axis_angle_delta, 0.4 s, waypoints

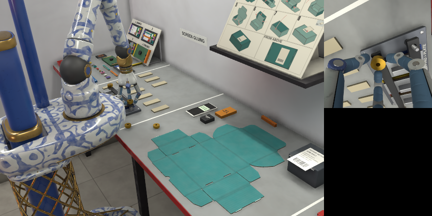R 337 206 67, 1 2 -100, -61 79 1, 37, tips 0 -26 146, 23 13 146, -23 13 147. Base. Camera -232 -1204 808, 41 78 -47, 86 -50 -7

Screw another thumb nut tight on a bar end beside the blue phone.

position: -0.1 0.0 0.1; rotation: -0.01 -0.01 1.00 54.1; gripper: 3.1; thumb: 0.0 0.4 0.0; index: -0.3 -0.1 0.0; middle: 0.4 -0.3 0.0
base: 0.0 0.1 0.0
